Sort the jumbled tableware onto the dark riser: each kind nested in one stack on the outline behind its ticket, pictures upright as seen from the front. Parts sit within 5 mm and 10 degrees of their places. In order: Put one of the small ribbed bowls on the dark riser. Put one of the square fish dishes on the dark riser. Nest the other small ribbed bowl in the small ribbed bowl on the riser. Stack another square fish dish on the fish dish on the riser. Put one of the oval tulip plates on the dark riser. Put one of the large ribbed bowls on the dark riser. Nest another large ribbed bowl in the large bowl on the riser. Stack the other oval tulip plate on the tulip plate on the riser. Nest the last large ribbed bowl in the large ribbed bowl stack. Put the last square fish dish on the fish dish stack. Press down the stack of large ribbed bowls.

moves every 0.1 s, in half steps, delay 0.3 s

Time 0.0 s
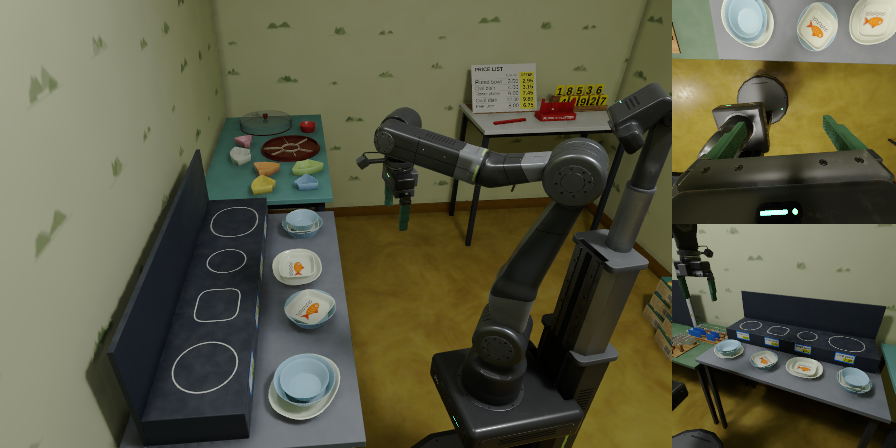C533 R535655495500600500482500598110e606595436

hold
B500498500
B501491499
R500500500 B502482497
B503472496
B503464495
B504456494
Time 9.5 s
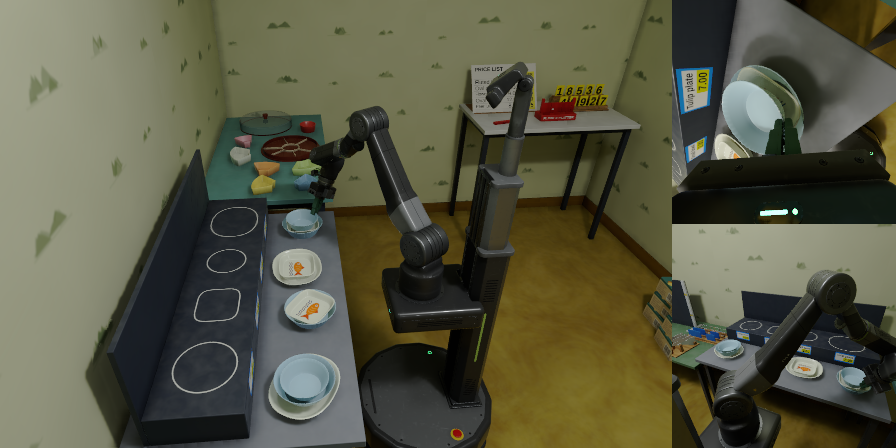C533 R475751656464588469568547557002e526636611

R493414488
R475426461
R453446435
R440466418500498503500
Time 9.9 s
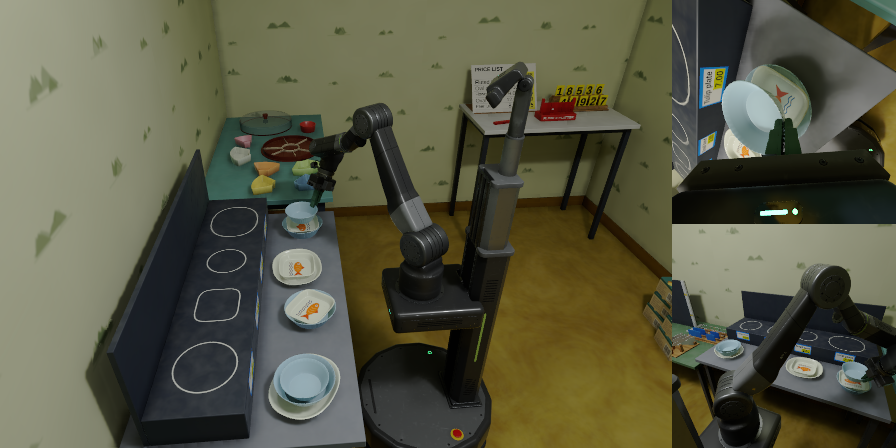C533 R474739656464588470568547557002e529633607

R436478413
R435486414498498501500
R435492411500496500500
R435496411
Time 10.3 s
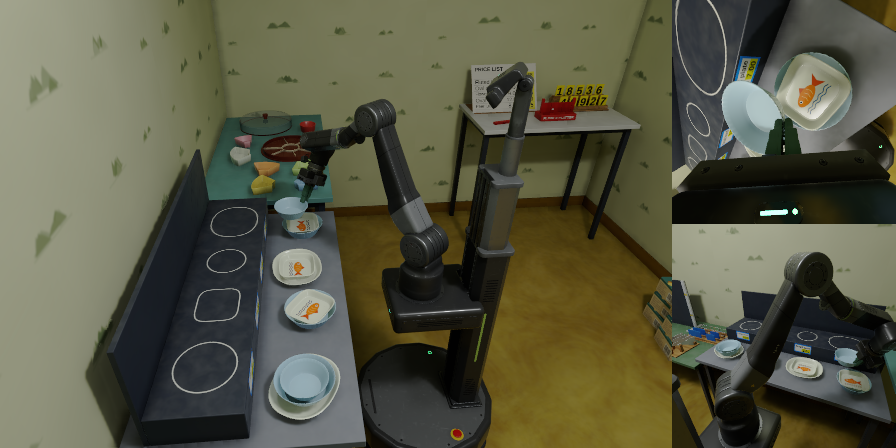C533 R466729644464588470567547557002e530626596

R435496411
R436498413498498501500
R436498413
R436498413498498501500
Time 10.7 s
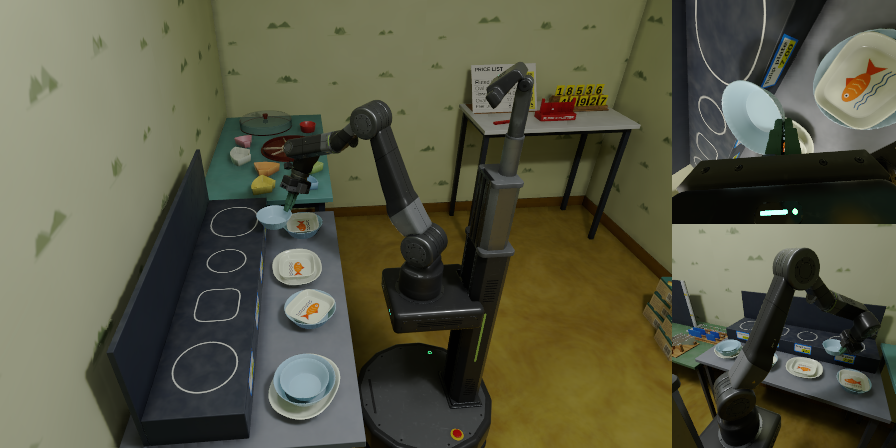C533 R450728623465588469566547559002e526624586

R436496410500496500500
R436498413
R436498413
R441496419498498501500
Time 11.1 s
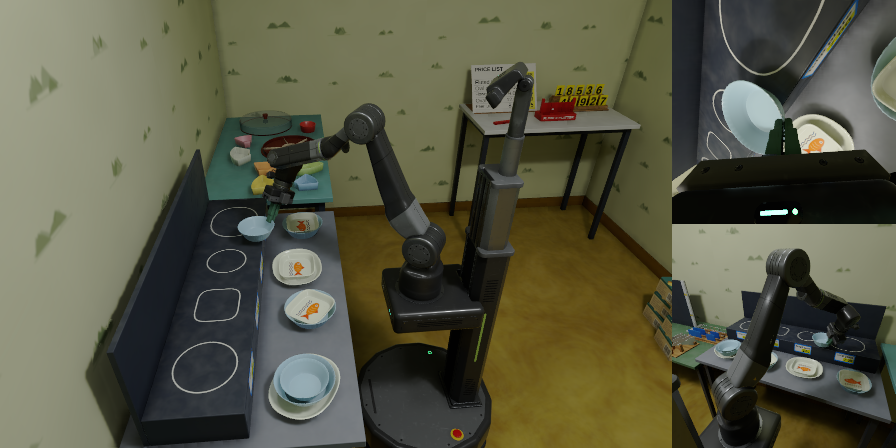C533 R435728604465588468565547559002e520624578

R448496424
R456498438500498503500
R466498450
R480496472
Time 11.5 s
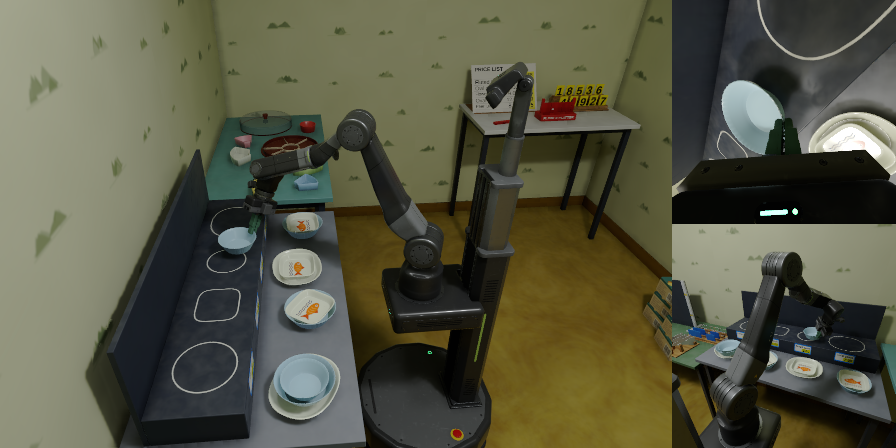C533 R422727586466588468564547561002e514626570

R494498489
R500498497
hold
hold
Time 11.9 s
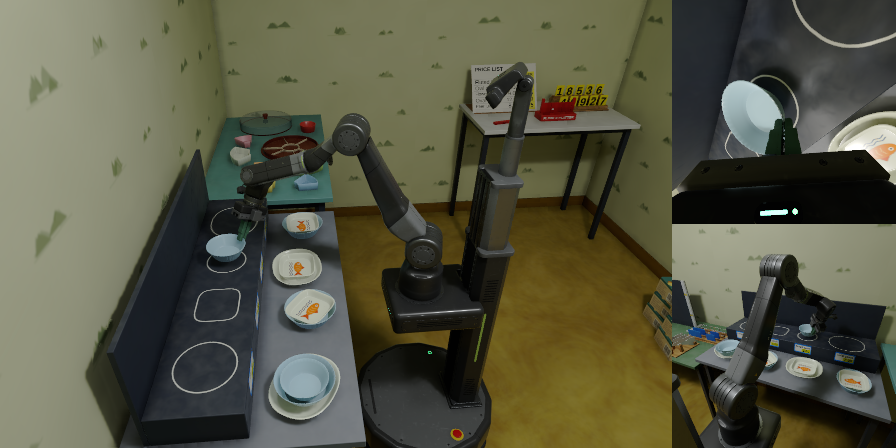C533 R415727577466588468564547561002e510628566

R498510494499500498500
R495520491
R497520492
R500512497500500500500
R503508500
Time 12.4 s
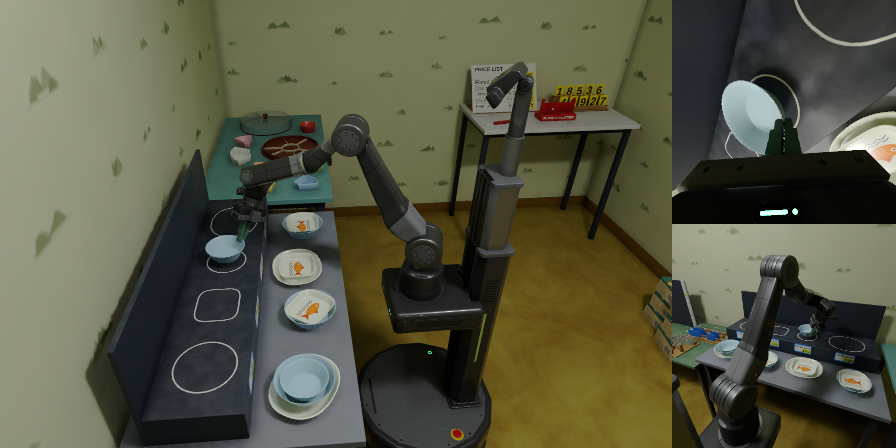C533 R415729576466588467564547561002e510628566

R503508500
hold
hold
hold
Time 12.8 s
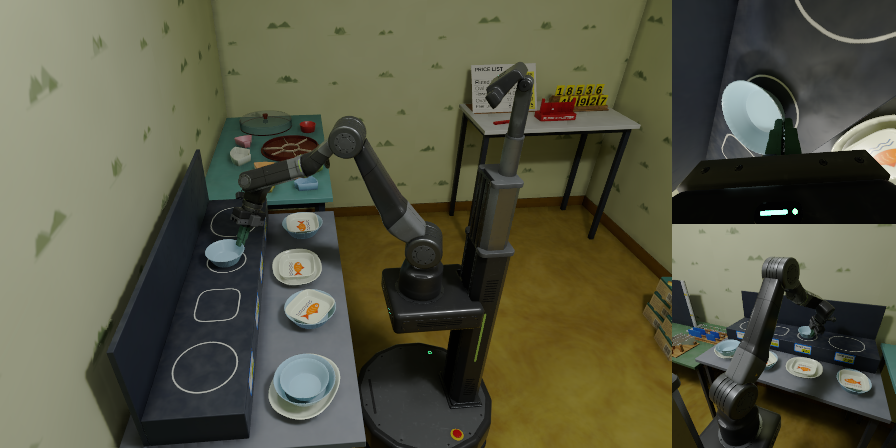C533 R414732576467588467564547561002e508630566

R502498499500500500516
hold
hold
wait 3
R505490503
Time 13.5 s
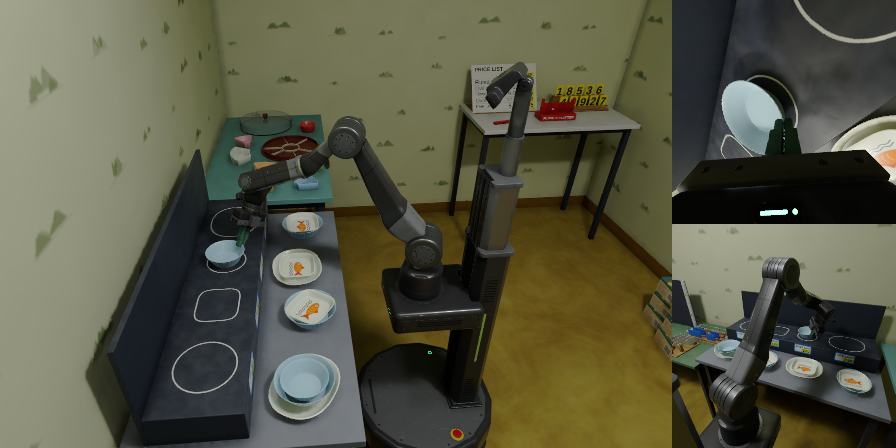C533 R414733576467588467564547561002e507630566

R512472508
R517458512500498500500
R519452511500496500500
R524468514500488500500
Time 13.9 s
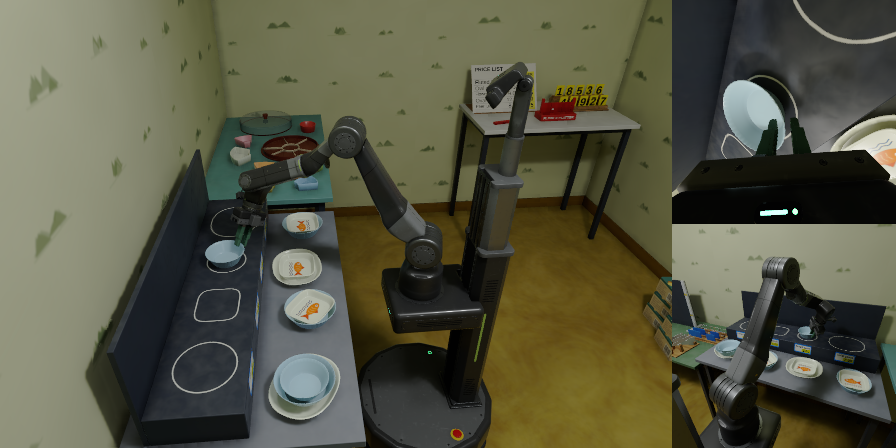C533 R415731576467588467564547561018e508630566

R539492520498478501500
R552514527498470501500
R558524528498464501500
R559532530498462501500
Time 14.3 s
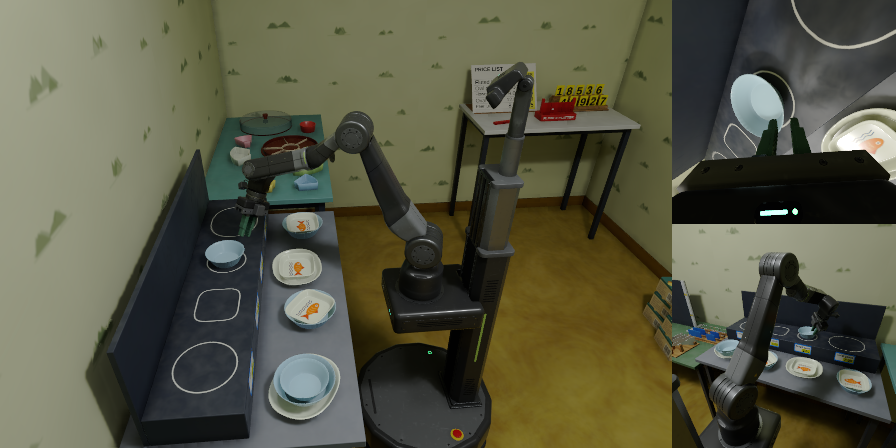C533 R419724579469588465560547565018e513626567

R560534531498462501500
R562536530498462501500
R562538530497462500500
R560540531499462498500
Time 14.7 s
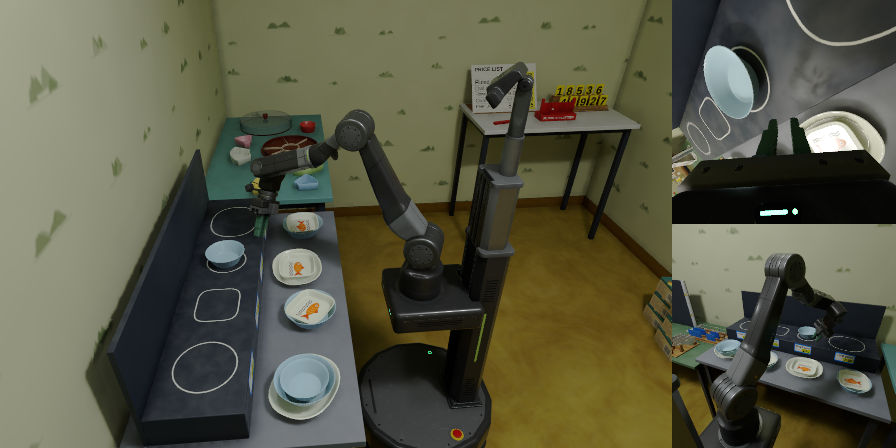C533 R431730586478587456540549577018e513627572

R562542533500464500500
R560544531498464501500
R558546528498466501500
R548548526500470500500
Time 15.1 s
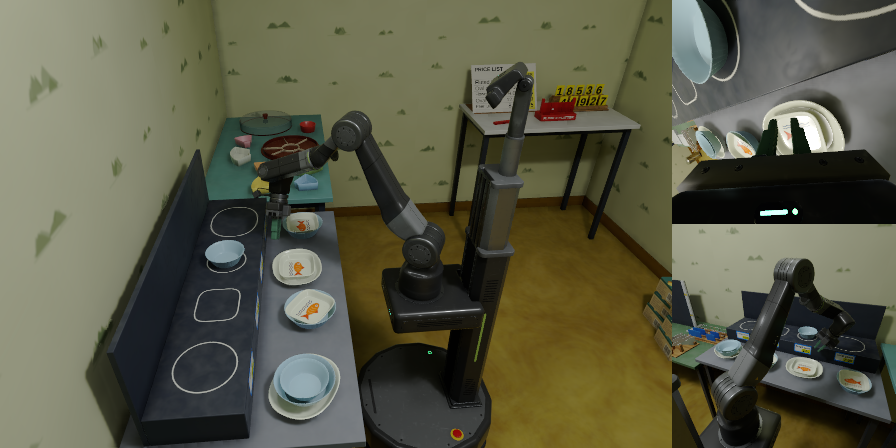C533 R444738593491587451517550585018e511630579

R538544519500478500500
R524534511500486500500
R511516504
R504504499
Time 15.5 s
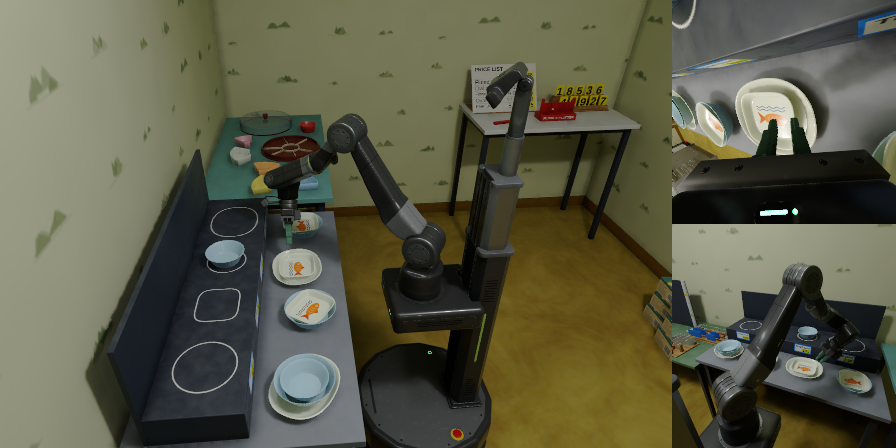C533 R454747599501586449498551586018e508634585

hold
R502500499
hold
hold
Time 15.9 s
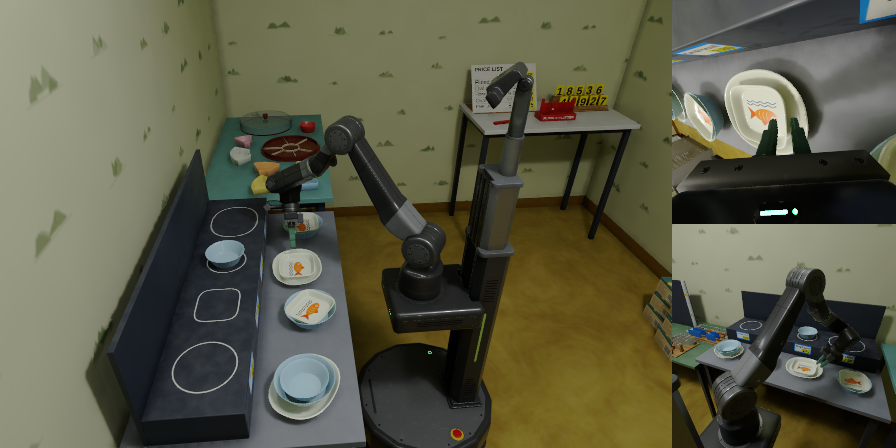C533 R458752601505586449492552585018e506637587

hold
R503508490500498500500
R502520483
R502526480
R502524483
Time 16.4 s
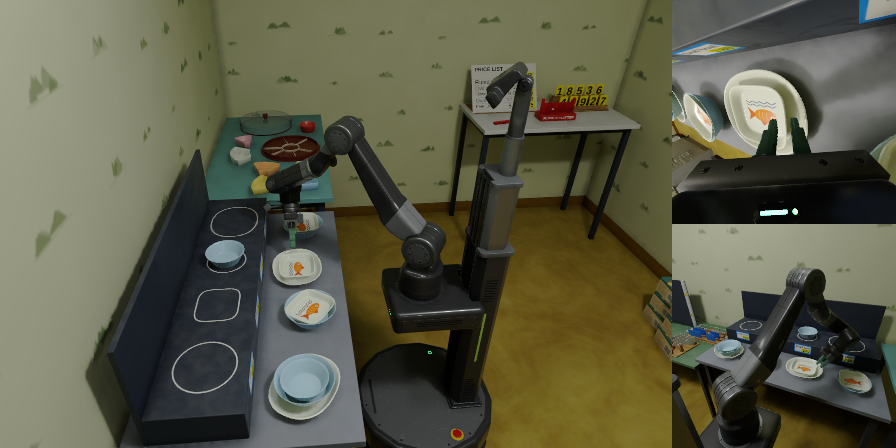C533 R457753601505586449492551585018e506637587

R502518486
R501514489
hold
hold
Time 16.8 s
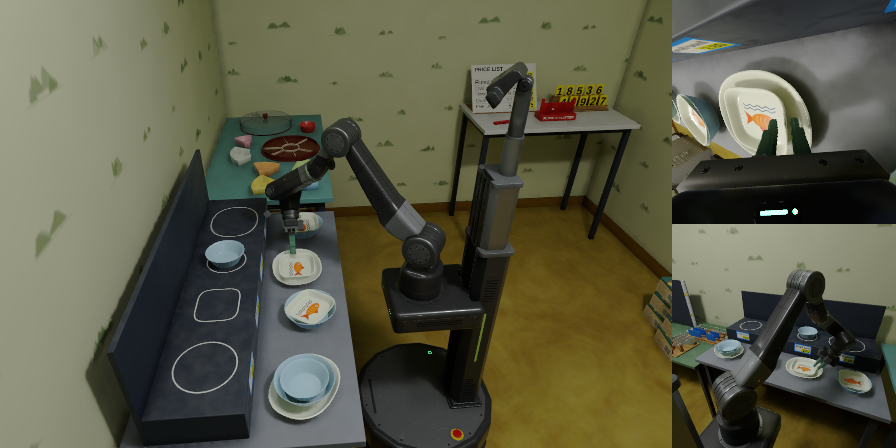C533 R458758597505586449492552585018e503638587

R502498499
hold
R503498498500500500482
hold
R502498499
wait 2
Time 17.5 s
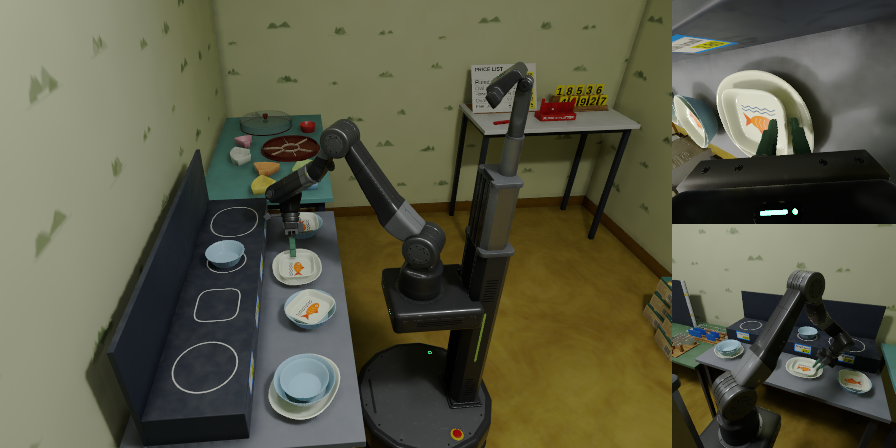C533 R458760596505586449492552585018e502639587

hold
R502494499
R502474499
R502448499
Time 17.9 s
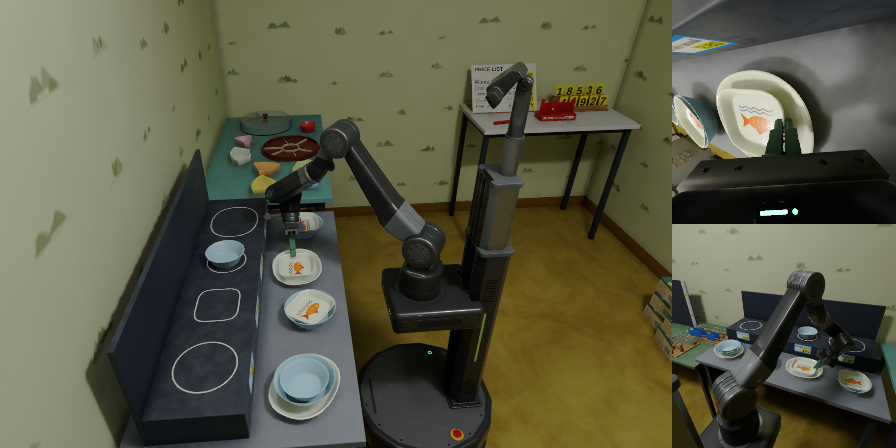C533 R458760596505586449492552585002e502639587

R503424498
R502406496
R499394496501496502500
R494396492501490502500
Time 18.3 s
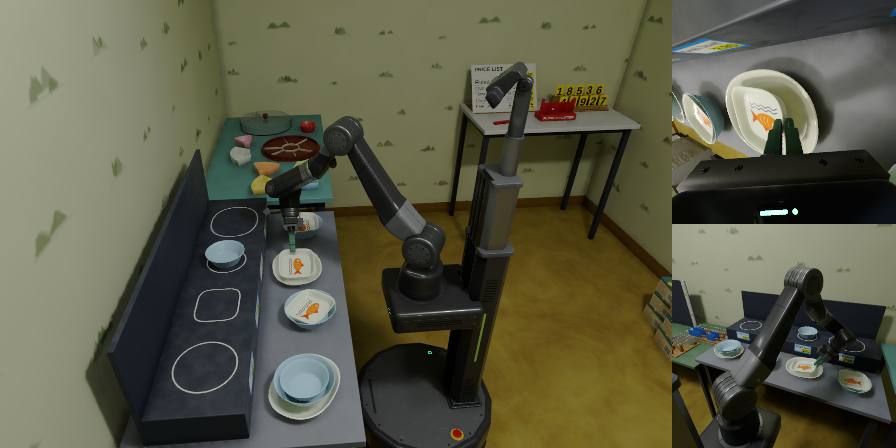C533 R458752596505586449492551585005e505636585

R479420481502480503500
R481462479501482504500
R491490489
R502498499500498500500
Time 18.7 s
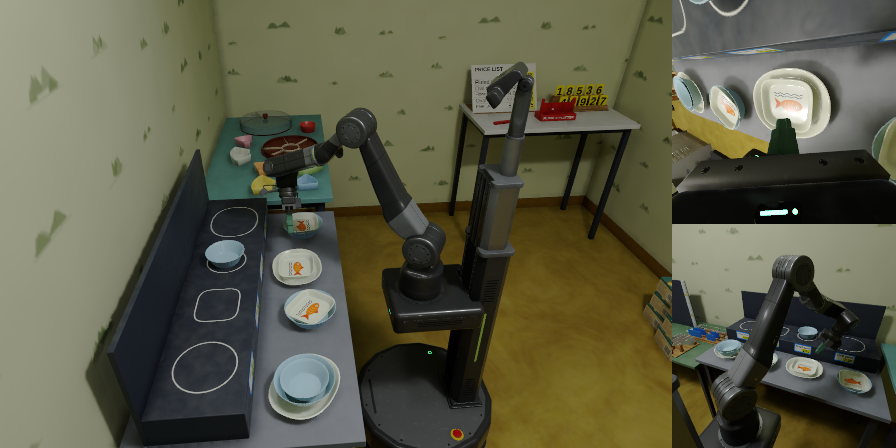C533 R456731595507586450487550585000e514628580

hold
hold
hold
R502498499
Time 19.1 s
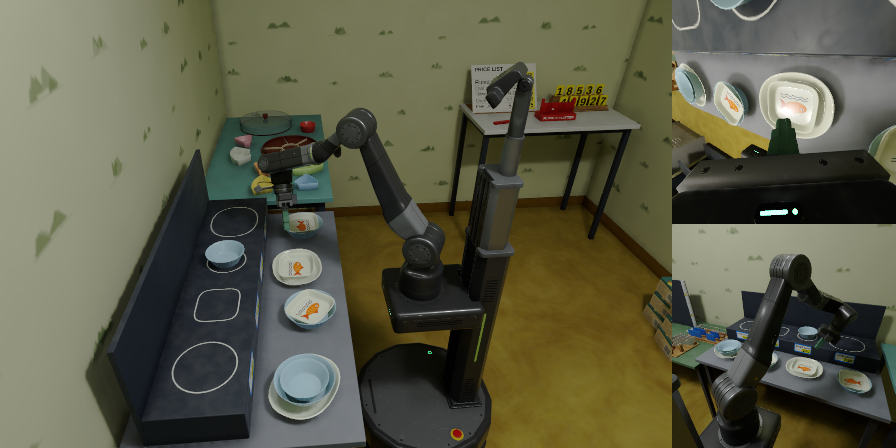C533 R454728593509587451481550585000e515627577

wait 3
R505516503500502500518
R507536509500506500500
R508552517499508498500
R509560521499510498500
R509564521499510498500
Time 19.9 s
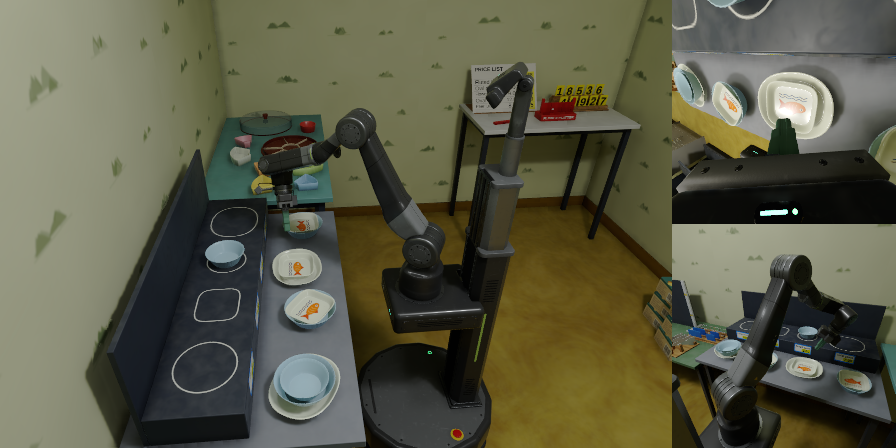C533 R455731594509587451482550585000e514628578

R511562520499510498500
R508554517500508500500
R508542514500506500500
R506524508500504500500
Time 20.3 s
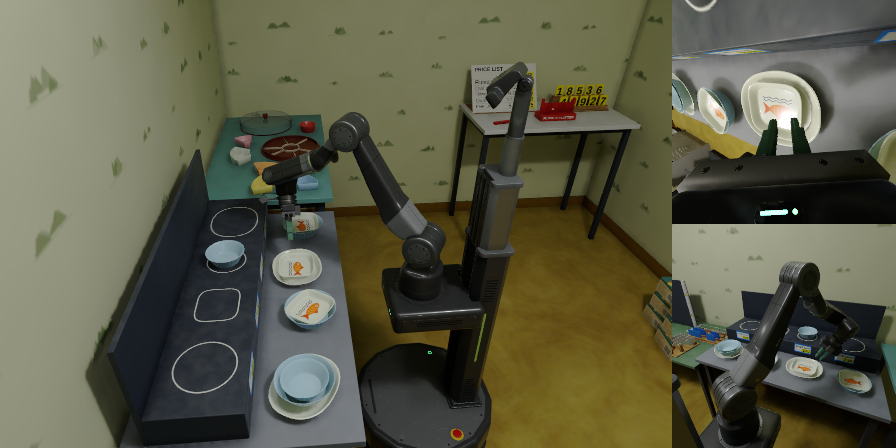C533 R456744599506586449489551585018e509632583

R502510503
R502502499
hold
hold
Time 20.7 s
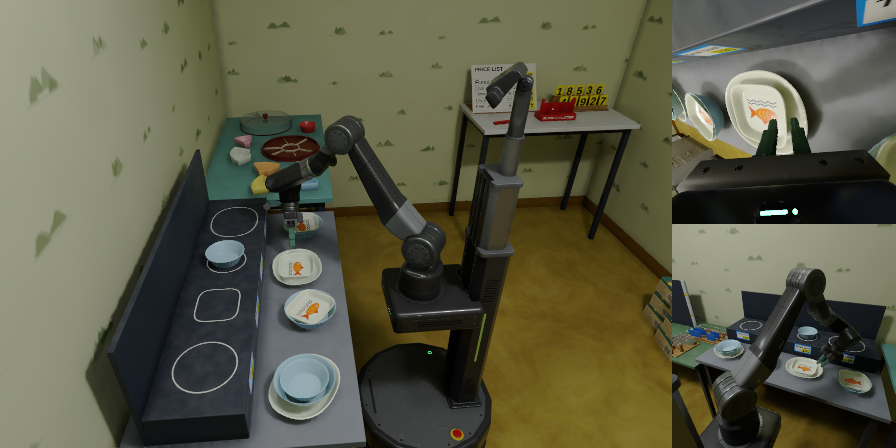C533 R457752601504586448492552585018e506637587

R501510489500500497500
R502524480
R504528479
R505524483
R503518488500500500500
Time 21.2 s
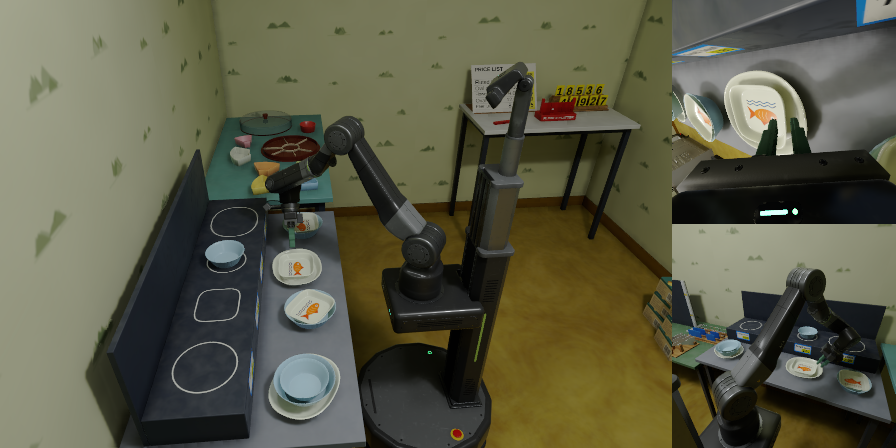C533 R457753601505586449493552585018e505637587

R501514489
hold
R502500496
hold
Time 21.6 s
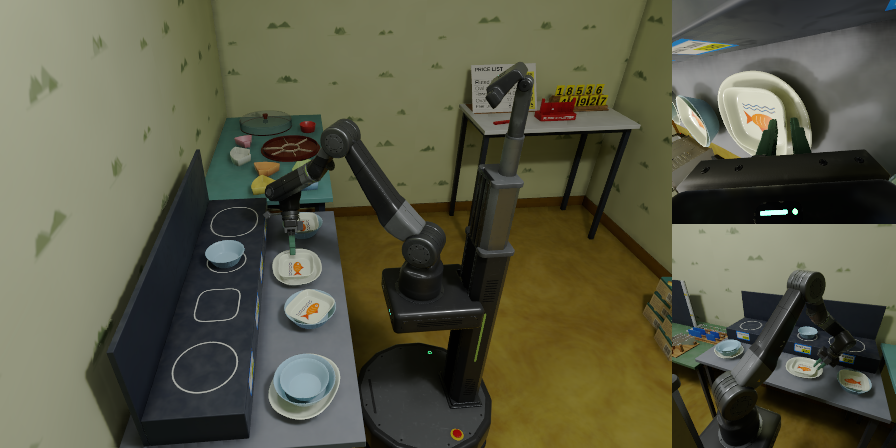C533 R457759597506586449493552585018e502639587

hold
R502498499500500500482
hold
hold
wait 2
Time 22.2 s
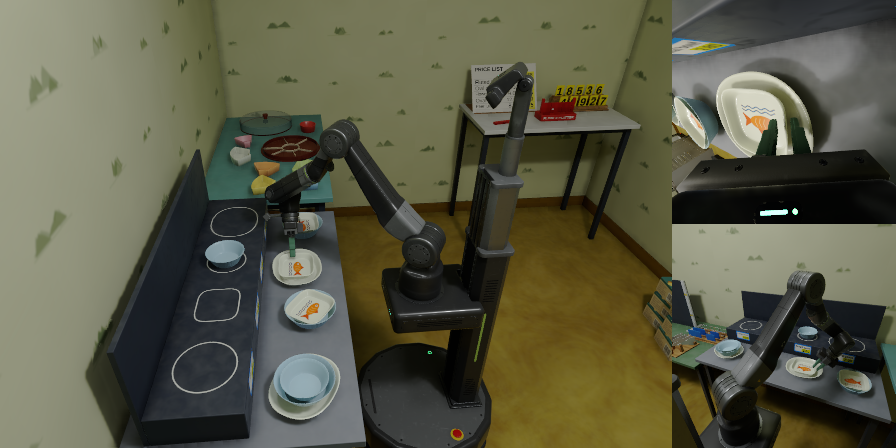C533 R457760596506586449493552585018e502640587

hold
R502484499
R502462499
R503436498
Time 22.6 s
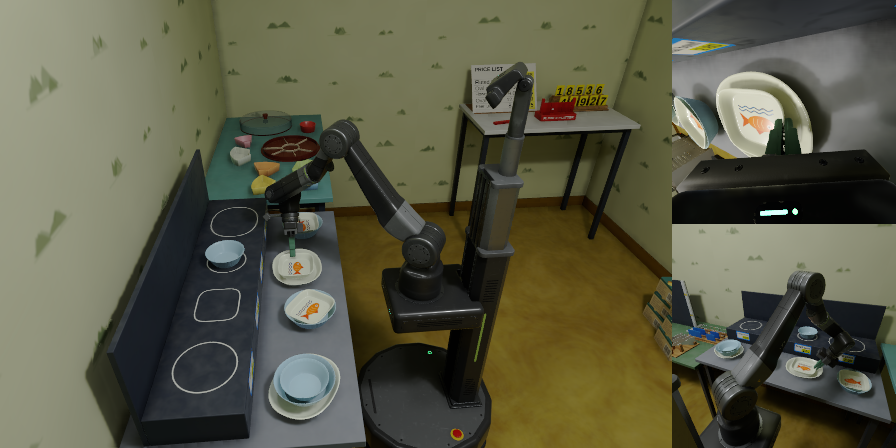C533 R457760597506586449493552585002e502640587

R503414498
R500398497500498500500
R495392494500494500500
R486406486501486502500
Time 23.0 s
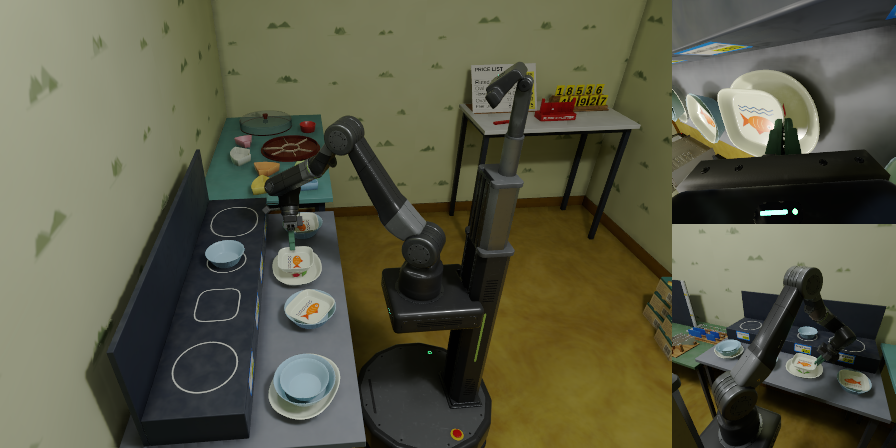C533 R457753597506586449493552585002e506636585

R472434474504474505500
R461458464503466508500
R461472460505462509500
R463478460505462509500
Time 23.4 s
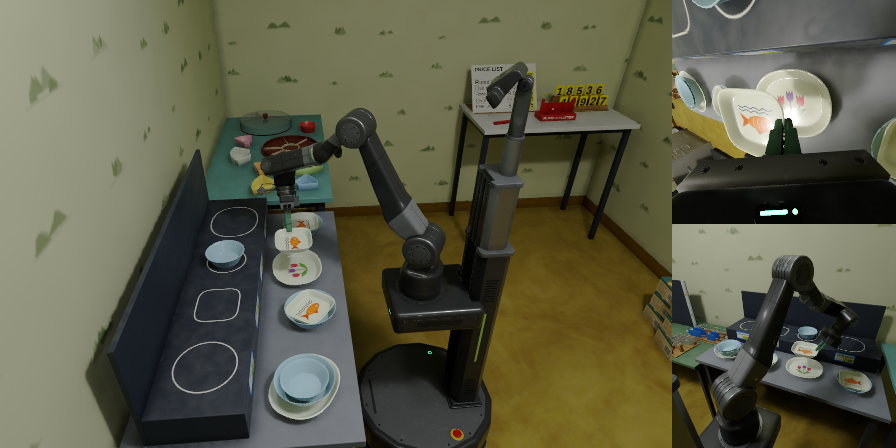C533 R455729595509586450486550585002e514628579

R462480459505462506500
R464482457505462506500
R465484456503462508500
R467486455503462508500
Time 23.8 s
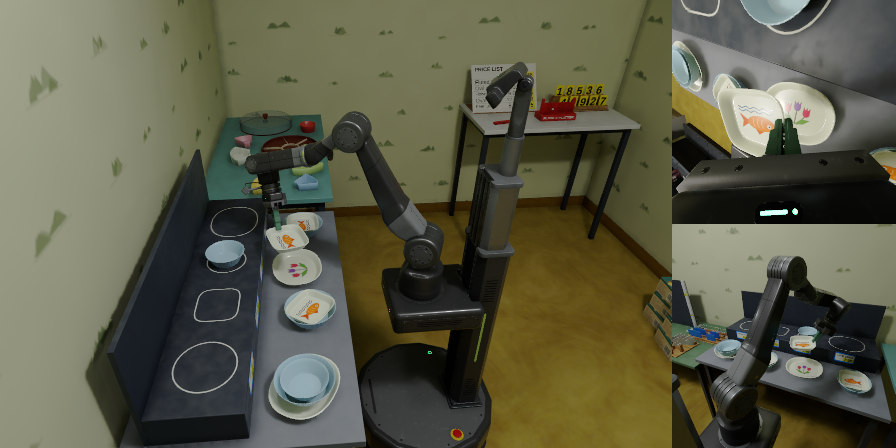C533 R447724587516589456462546580002e511629573

R466488453503462508500
R467488452502462506500
R469488451502464506500
R472490451504464505500
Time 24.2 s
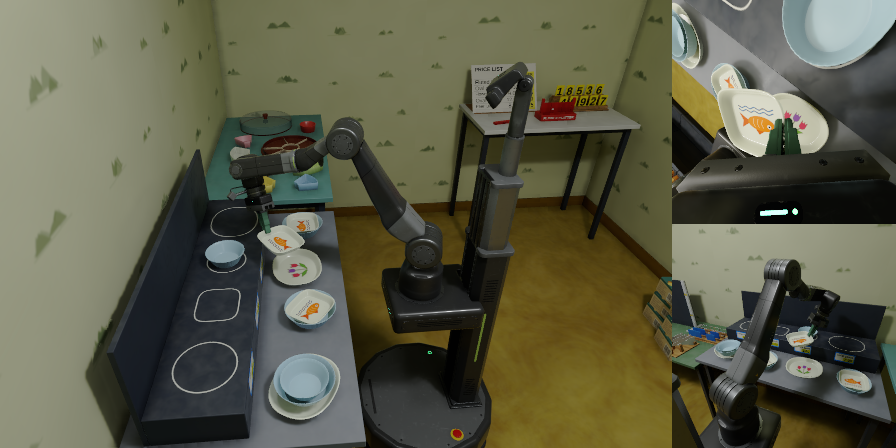C533 R438721577523591466436541565002e506631567

R472490451504462505500
R473494450504462505500
R475494449502462503500
R477494449502462503500
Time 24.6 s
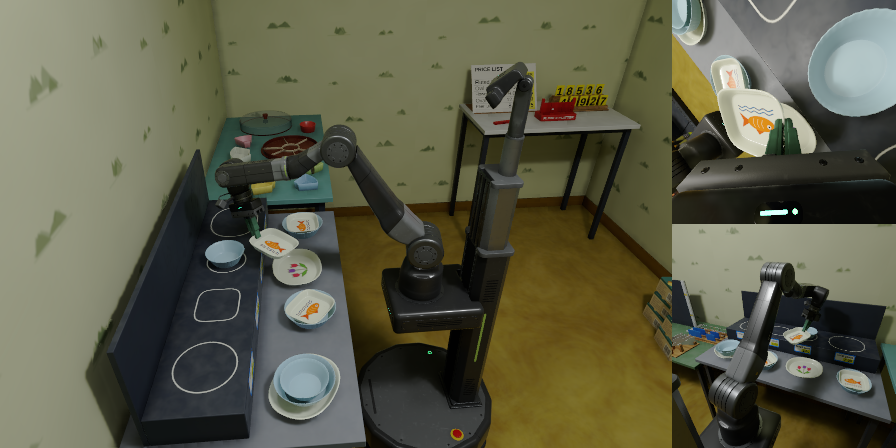C533 R431719567528593476419536545002e501634560

R477496449502462503500
R480496449502462503500
R482496448502462503500
R482496448502462503500
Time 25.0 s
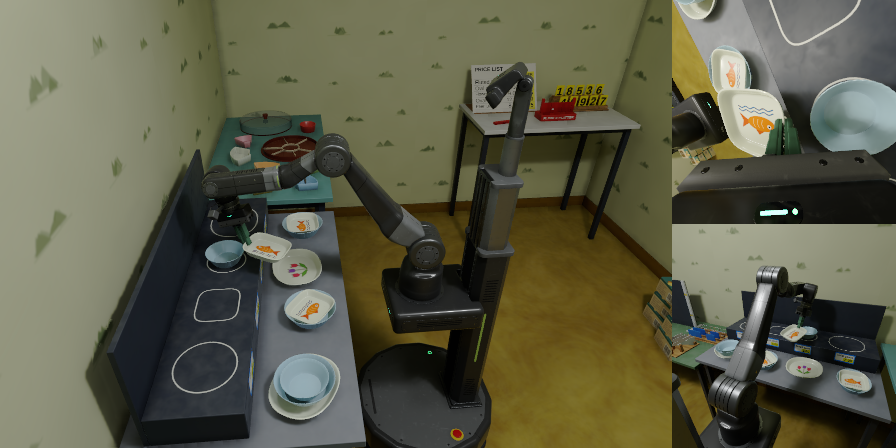C533 R425718556531594487408533521002e497637552

R483496450502462503500
R486500450503462500500
R487500452503462500500
R487498452504462502500
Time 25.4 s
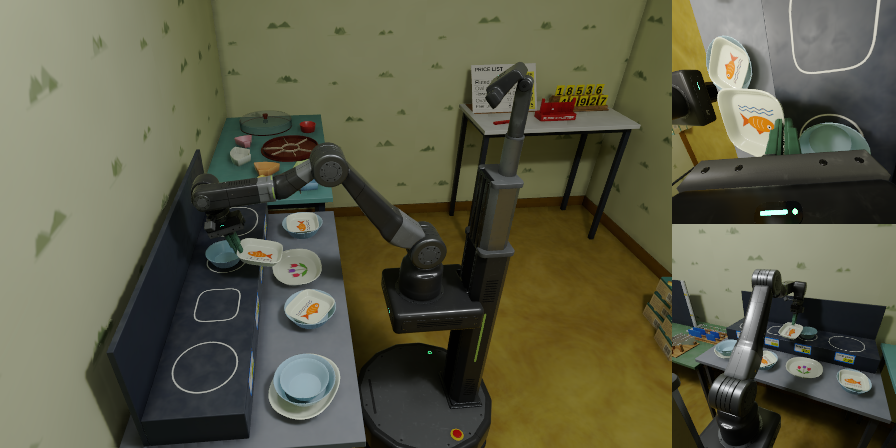C533 R421717544531595498405531494002e494641544

R489498450503462500500
R491500451503462500500
R493502452504460499500
R494500454504460499500
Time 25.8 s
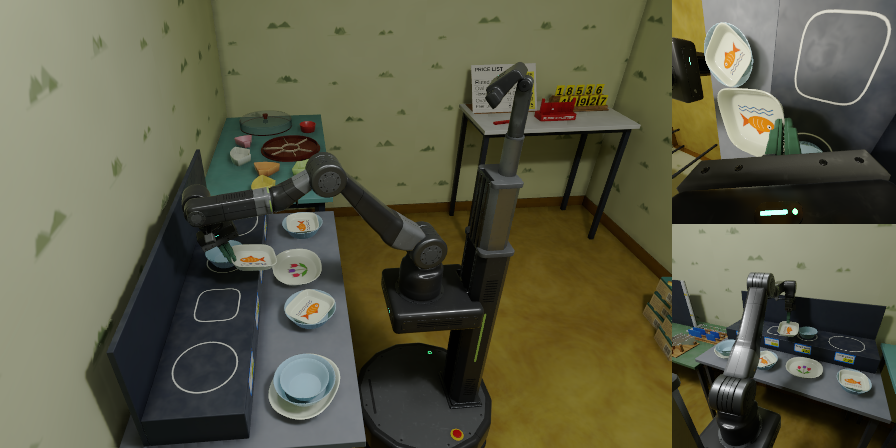C533 R418717533530595509411531468002e492644535

R495500455504462499500
R495502458504464499500
R495504458506462498500
R495506458506462498500
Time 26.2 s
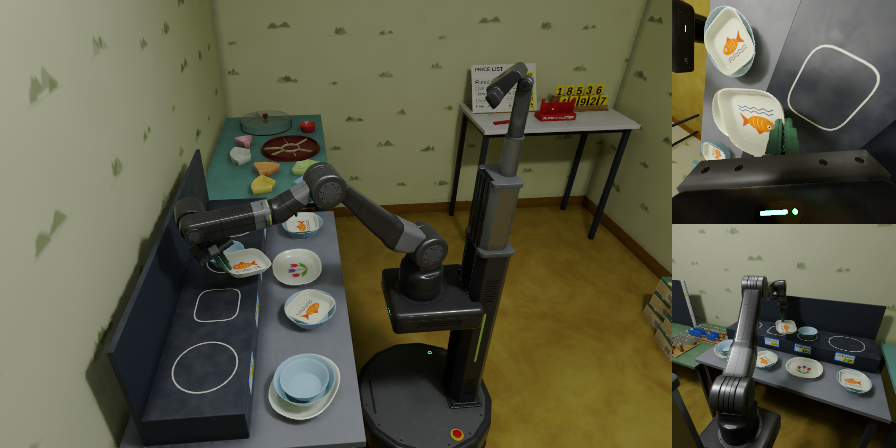C533 R416718523526594520424533444002e491648527

R498506458506462498500
R497508461506462498500
R499510463506462498500
R497510464508462497500
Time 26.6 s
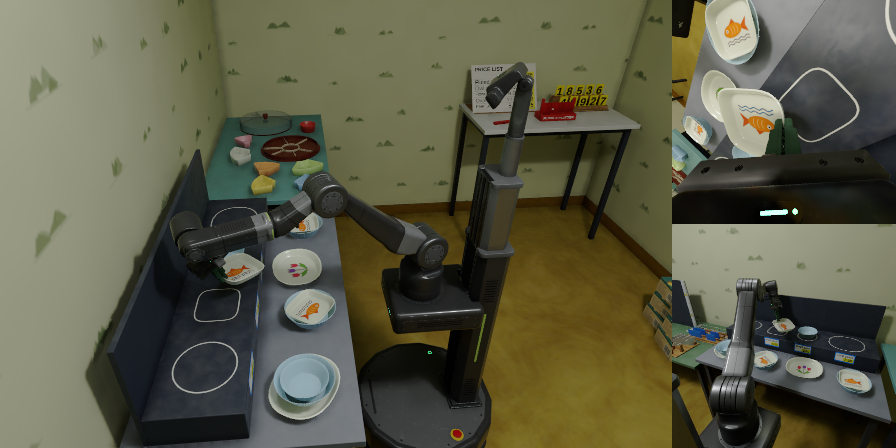C533 R414719513520593531444537426002e491651519

R498510466508462497500
R500514467508464497500
R499516470510464497500
R498518471510464497500
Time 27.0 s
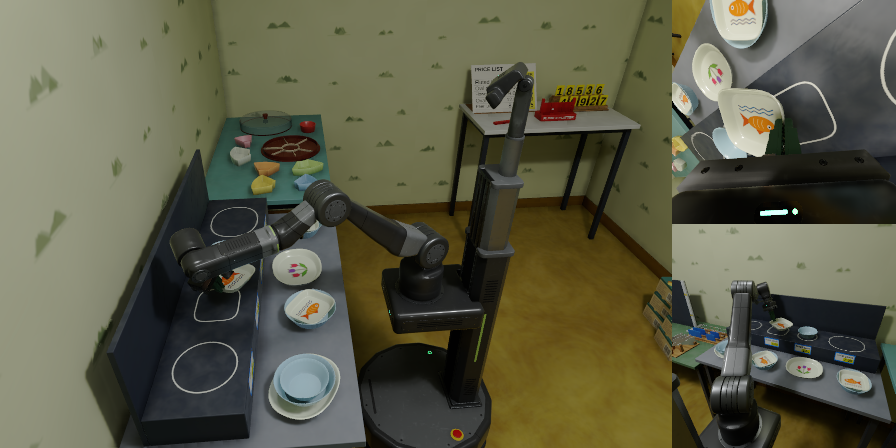C533 R413721505512591540468542415002e492653512

R496520472509464495500
R498522478508470497500
R499528486506478498500
R499524493503488500500
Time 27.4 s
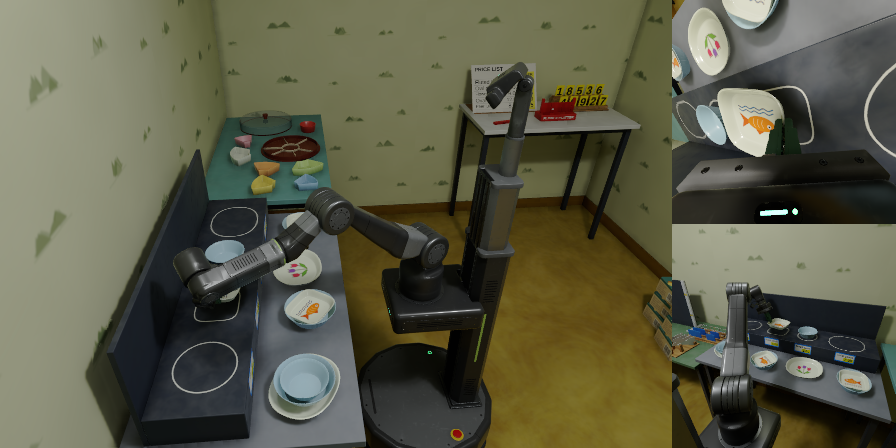C533 R413725498502587549493549413002e494656506

R502514499
hold
R502498503500500500500
R501498502
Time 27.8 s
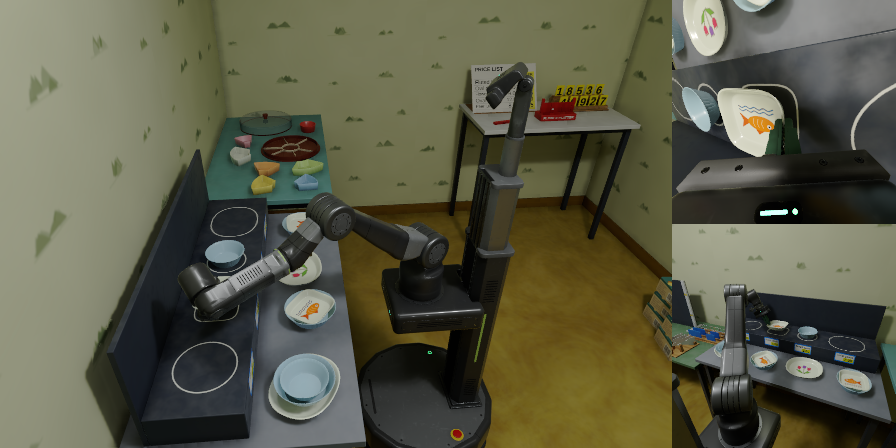C533 R412731495496586551506552415002e495658503

hold
hold
hold
hold
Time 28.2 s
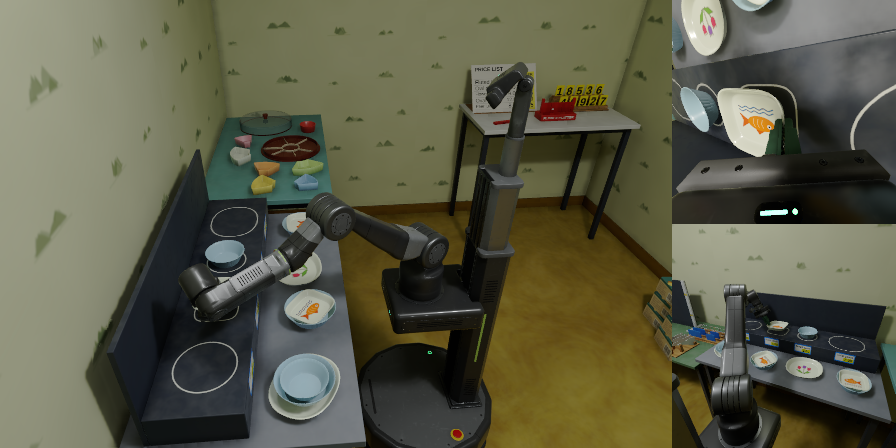C533 R412732495496586551506552415002e495658503

hold
R502496506
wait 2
R502498503
hold
R501500502
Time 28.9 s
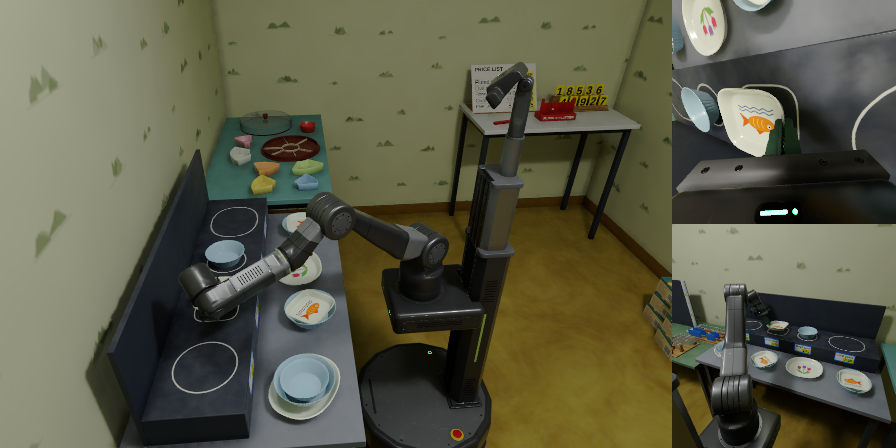C533 R412731495496586551506552415002e495657503

R500508503497498500500
R498518504493496501500
R499518506493498501500
R501516504
R501512502
R501508502
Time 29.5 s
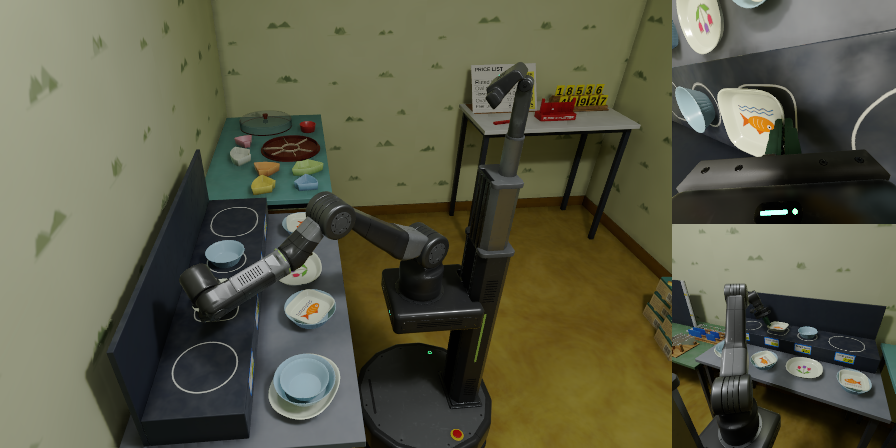C533 R412734495496587549507549413002e495657503

hold
R502500503
hold
hold
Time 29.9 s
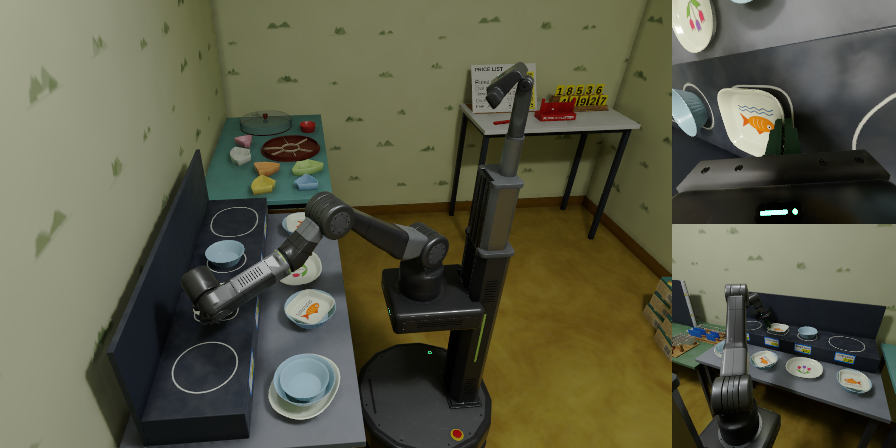C533 R412737496496588548507548413002e494658504

R502500503500500500511
hold
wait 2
R502490496
R503474488
